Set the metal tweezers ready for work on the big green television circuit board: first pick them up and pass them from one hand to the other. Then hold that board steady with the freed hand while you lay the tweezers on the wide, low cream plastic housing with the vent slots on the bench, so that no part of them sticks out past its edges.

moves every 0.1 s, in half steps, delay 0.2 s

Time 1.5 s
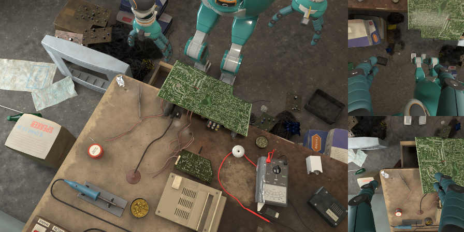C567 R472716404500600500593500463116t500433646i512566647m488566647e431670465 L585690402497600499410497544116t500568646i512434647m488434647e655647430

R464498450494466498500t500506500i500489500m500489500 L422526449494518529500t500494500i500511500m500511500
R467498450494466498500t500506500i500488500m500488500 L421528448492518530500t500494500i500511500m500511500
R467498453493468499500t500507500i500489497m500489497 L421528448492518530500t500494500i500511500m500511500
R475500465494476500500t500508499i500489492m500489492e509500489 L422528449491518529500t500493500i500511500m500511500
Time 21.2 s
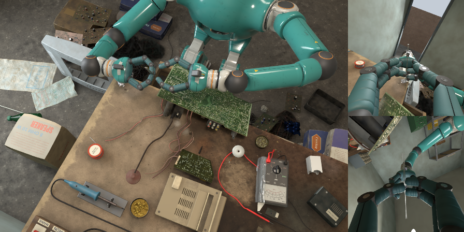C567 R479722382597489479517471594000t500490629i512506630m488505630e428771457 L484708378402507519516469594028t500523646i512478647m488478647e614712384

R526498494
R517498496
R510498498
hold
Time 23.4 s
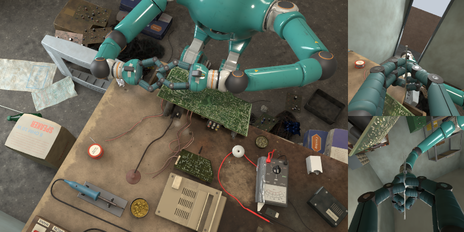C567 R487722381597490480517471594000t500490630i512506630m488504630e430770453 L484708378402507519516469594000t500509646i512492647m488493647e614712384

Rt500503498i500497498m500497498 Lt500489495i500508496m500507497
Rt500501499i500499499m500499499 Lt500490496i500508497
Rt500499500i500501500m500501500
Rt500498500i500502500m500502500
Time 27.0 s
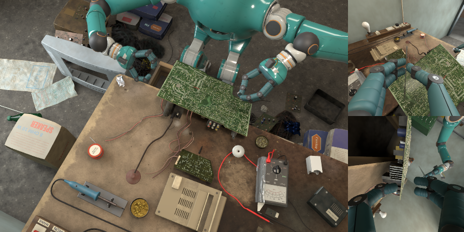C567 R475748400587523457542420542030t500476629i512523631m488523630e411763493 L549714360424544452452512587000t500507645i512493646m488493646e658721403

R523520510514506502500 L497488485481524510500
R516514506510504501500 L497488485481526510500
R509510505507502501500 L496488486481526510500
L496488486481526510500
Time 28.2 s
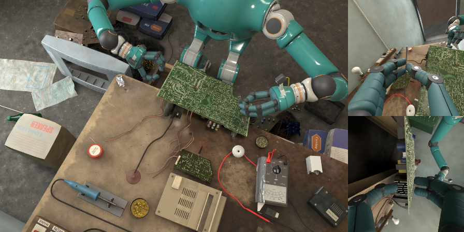C567 R482754403584532456546416527030t500476629i512523631m488523630e410758496 L546710347404524485498547588000t500507645i512493646m488493646e645752387

L493546444484498470500
L493548444485498471500
L493548444485500471500
L490546444485500471500
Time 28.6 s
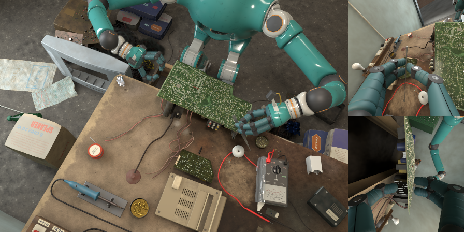C567 R482754403584532456546416527030t500476629i512523631m488523630e410758496 L545720335411542482509556582000t500507645i512493646m488493646e640747383

L488544447485498471500
L478542449486494470500
L468536454489492470500
R500500500 L454530458492490472500
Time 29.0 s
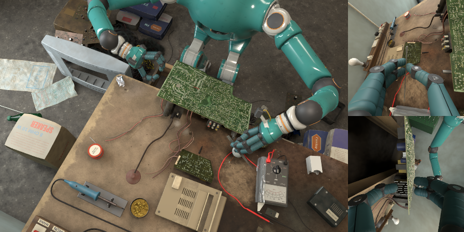C567 R482754403584532456546416527030t500476629i512523631m488523630e410758496 L542731322422558475522562576000t500507645i512493646m488493646e632745378

L445526460492488472500e432470478
L438522465492486472500e420470479
L434518467494484474500
L431520467494482474500
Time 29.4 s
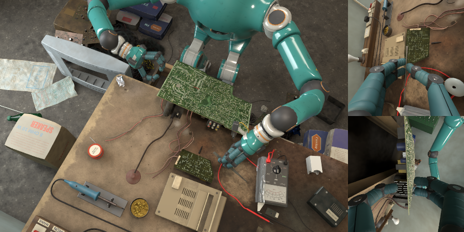C567 R482754403584532456546416527030t500476629i512523631m488523630e410758496 L532738313439571466530561574000t500507645i512493646m488493646e618740373

L429518466492482472500
L431518467494484474500
R500500500 L434518469495484475500
L444518473496486478500
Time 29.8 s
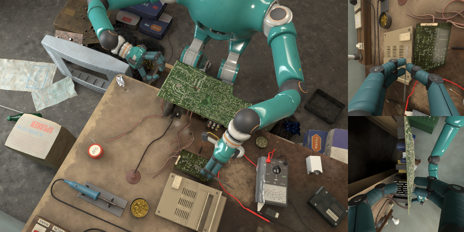C567 R482754403584532456546416527030t500476629i512523631m488523630e410758496 L517742305460580456533557575000t500507645i512493646m488493646e596733370

L455514479494490482500
L468510485495494488500
L479506490498496493500
L491504495498496496500
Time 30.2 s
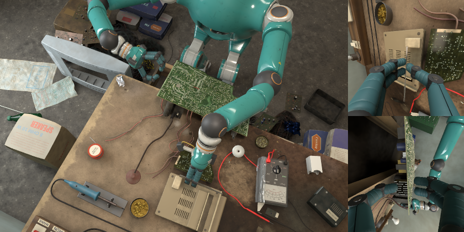C567 R482754403584532456546416527030t500476629i512523631m488523630e410758496 L506745299477584451535554576000t500507645i512493646m488493646e572726375

hold
L501500498500500500500
L501500498
hold
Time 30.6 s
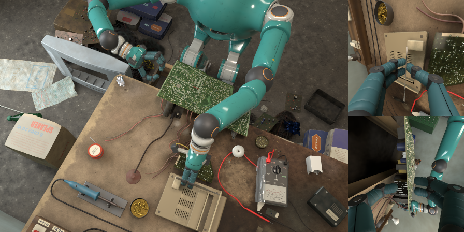C567 R482754403584532456546416527030t500476629i512523631m488523630e410758496 L504746298480584449535554577000t500507645i512493646m488493646e565724378

hold
hold
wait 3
R508500497t500502500e505490497 Le503492503
R519500493t500504499i500498499m500498499
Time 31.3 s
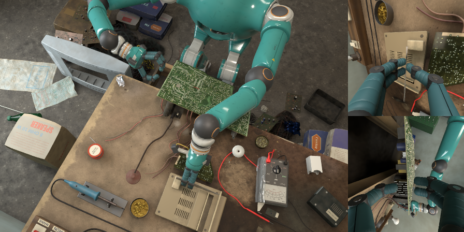C567 R482754403584532456546416527030t500476629i512523631m488523630e410758496 L504746298480584450535554577000t500507645i512493646m488493646e565724378

R529502491502500501500t500504500i500497500m500497500
R536508486t500501500i500499500m500499500
R536504483t500501500i500499500m500499500
R532504488t500501500i500498500m500498500
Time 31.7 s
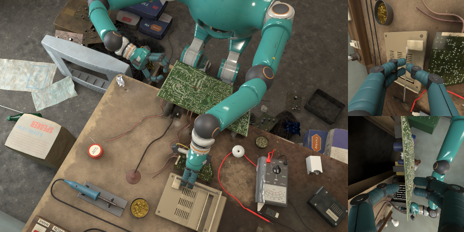C567 R486755401584532456546416527025t500479629i512521630m488521630e411757494 L504746298480584450535554577000t500507645i512493646m488493646e565722378

R522504493t500500499i500499500m500499500
R512502495t500501499i500498499m500498499
R505500497t500499500i500499500m500500501
Rt500502500i500498500m500499500
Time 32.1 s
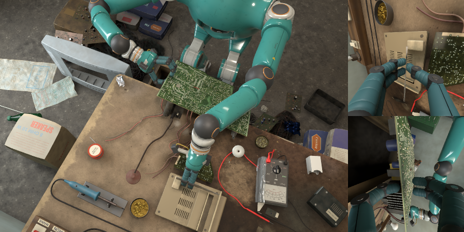C567 R492756399584532456546416527023t500480629i512520630m488520630e412758489 L504746298480584450535554577000t500507645i512493646m488493646e565722378

Rm500499500
Rt500501500i500500501m500499500
Rt500501500i500499500m500498500
Rt500504501i500495501m500496501
Ri500495500m500495500
Ri500495500m500495500
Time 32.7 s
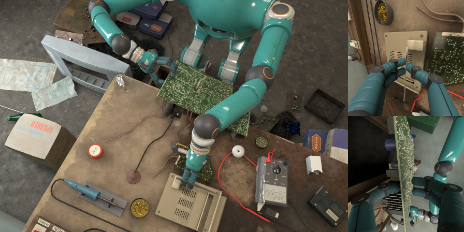C567 R493756399584532456546416527020t500481629i512518630m488518630e412758488 L504746298480584450534554577000t500507645i512493646m488493646e565722378

Rt500498500i500495500m500495500
Ri500495500m500495500
Ri500495500m500495500
Ri500495500m500495500
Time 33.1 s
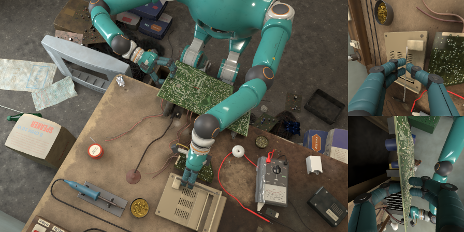C567 R493756399584532456546416527012t500483630i512512631m488513631e412758488 L504746298480584450534554577000t500507645i512493646m488493646e565722378

Ri500495500m500495500
Ri500496500m500495500
Rt500504499i500499499m500499499
Rt500506499i500498499m500499499
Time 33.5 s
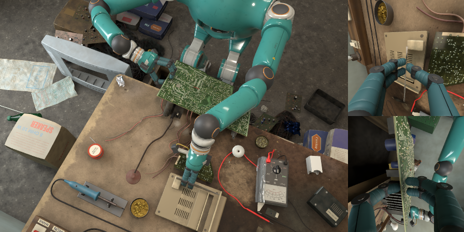C567 R493756399584532456546416527008t500481630i512506631m488507631e412758488 L504746298480584450534554577000t500507645i512493646m488493646e565722378

Rt500507500i500499500m500498500
Rt500502500i500499500m500499500
Rt500502498i500499499m500498499
Rt500502498i500498499
Rt500504498i500497499m500497499
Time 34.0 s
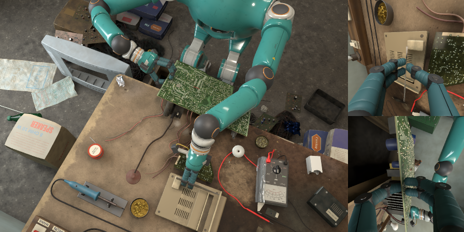C567 R493756399584532456546416527003t500485630i512505630m488505630e412758488 L504746298480584450534554577000t500507645i512493646m488493646e565722378

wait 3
Rt500507497i500496498m500496498
Rt500511494i500493496m500492496
Rt500514491i500490494m500490494
Rt500514491
Rt500515491i500489493m500490494
hold
L500502500
L498506499498500499500m500506498
L497512495497498497500
L494524489494496498500
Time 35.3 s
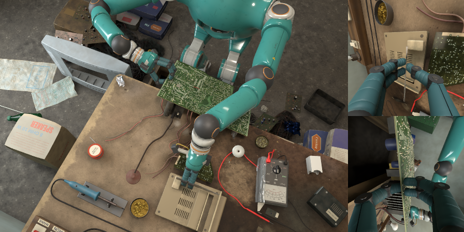C567 R493756399584532456546415527000t500486630i512503630m488503630e412759488 L504746298480584450535554577000t500507645i512493646m488493646e565723378

L489534485494494498500
L490536487495496496500
L492530491495496496500
L498524496
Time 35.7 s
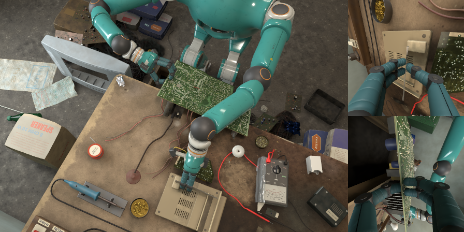C567 R493756399584532456546415527000t500486630i512503630m488503630e412759488 L503751296483583446533556576000t500507645i512493646m488493647e563725379

L498518499
L500514500
L500514500m500508497
L500514500
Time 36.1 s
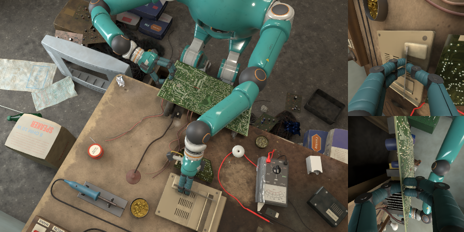C567 R493756399584532456546415527000t500486630i512503630m488503630e412759488 L502756294485582444533557575000t500507645i512493646m488493647e561727379

hold
hold
L500508497t500495498i500508497m500507497
L498504496t500498499i500503499m500502499
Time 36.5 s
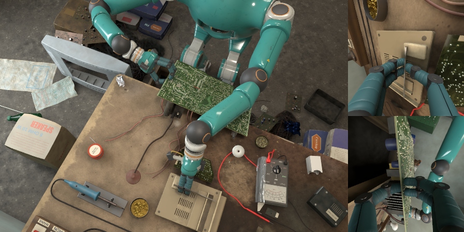C567 R493756399584532456546415527000t500486630i512503630m488503630e412759488 L502756295485581444533558575000t500506644i512492646m488492647e562728379

L498500496t500501500i500499500m500499500
L498496496500500500500t500502500i500498500m500498500
L498494496t500503500i500497500m500497500
L498494499t500504500i500496500m500496500
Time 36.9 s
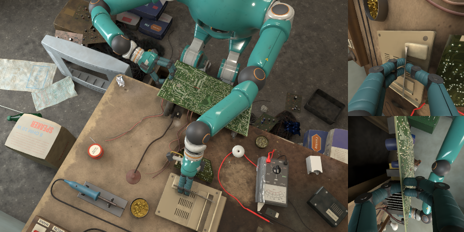C567 R493756399584532456546415527000t500486630i512503630m488503630e412759488 L502756294485582444533557575000t500507645i512491647m488491647e560726380

L502490501t500506500i500495500m500495499
L502484504i500497500m500497499
L502476504
L502470507t500505501i500497500m500497500
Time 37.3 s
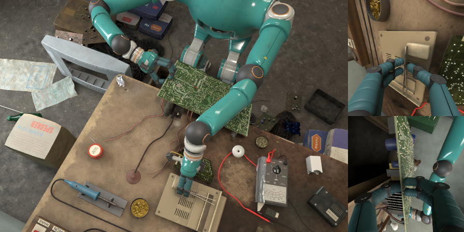C567 R493756399584532456546415527000t500486630i512503630m488503630e412759488 L502755294485582444533557575007t500512645i512487647m488487647e558725381

L504464514t500507501i500493500m500493500
L507460522i500494500m500494500
L511454533
Rt500511493i500491495m500493496 L514450541t500502500
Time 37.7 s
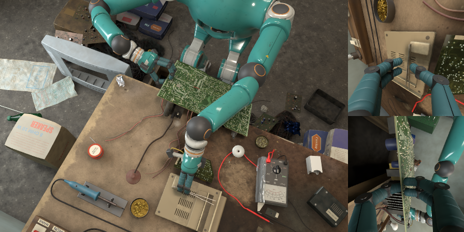C567 R493756399584532456546415527000t500486630i512503630m488503630e412759488 L502748296485582444533557575017t500518646i512483647m488483647e560722381

Rt500504498i500497499m500497499 L515448544
Rt500499500i500501500m500501500 L512452542
Rt500498500i500502500m500502500 L509464532
Rt500497500i500504500m500503500 L506476521
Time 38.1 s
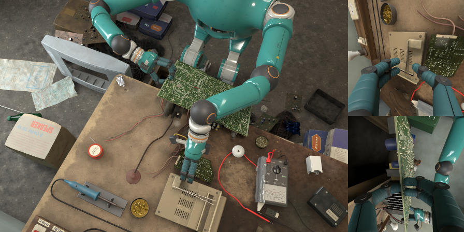C567 R493756399584532456546415527001t500486630i512503630m488503630e412759488 L505737304485581444533558575025t500522646i512479647m488479647e570720377

Rt500496500i500505500m500504500 L503488508
Rt500493500i500512500m500511500
Rt500495499
Rt500500499m500508500
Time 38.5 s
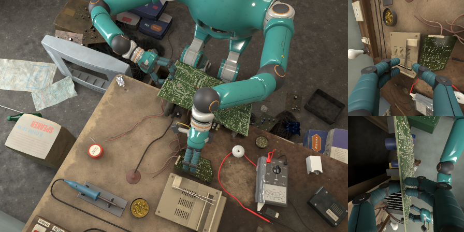C567 R493756398584532456546416527007t500482631i512506630m488506630e412758488 L507732309485582444533557575025t500522646i512479647m488479647e573718376

R499500502t500504499
R496500502
R485498505
R471494512t500497500i500504500m500504500
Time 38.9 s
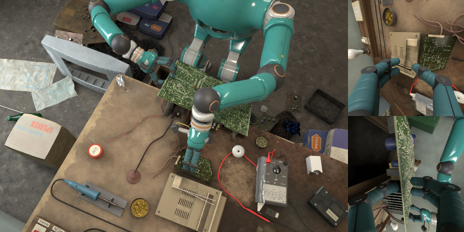C567 R493756399584532456547416527020t500479630i512516630m488516630e412758488 L507732309485582444533557575025t500522646i512479647m488479647e573718376

R457490519t500494500i500506500m500506500e491484538
R446482522m500506500
R438474526t500497500
R438470526
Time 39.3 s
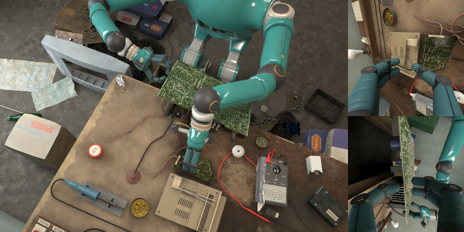C567 R487754401584532456547416527023t500479629i512519631m488519630e411757493 L507732309485582444533557575025t500522646i512479647m488479647e573718376

R452474519i500501500
R470484514
R486494507
R496498502
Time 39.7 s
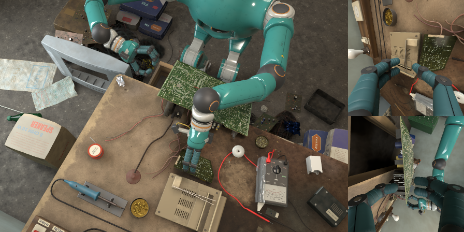C567 R474748406584532456547416527030t500476629i512523631m488523631e410753501 L507732309485582444533557575025t500522646i512479647m488479647e573718376

hold
hold
hold
hold
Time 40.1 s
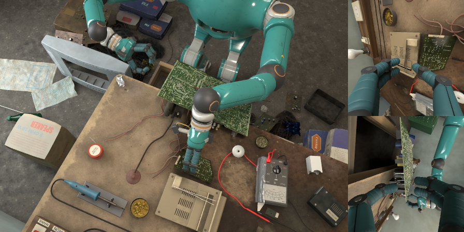C567 R472747407584532456547416527030t500476629i512523631m488523631e410753502 L507732309485582444533557575025t500522646i512479647m488479647e573718376

hold
hold
hold
hold
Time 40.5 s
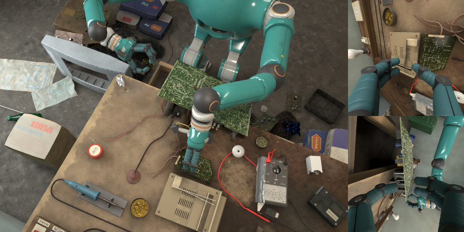C567 R472748407584532456547416527030t500476629i512523631m488523631e410753502 L507732309485582444533557575025t500522646i512479647m488479647e573718376

hold
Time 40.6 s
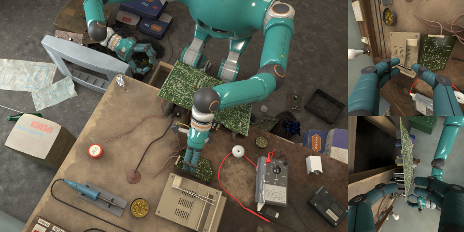C567 R472748407584532456547416527030t500476629i512523631m488523631e410753502 L507732309485582444533557575025t500522646i512479647m488479647e573718376

hold
hold
hold
hold
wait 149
done
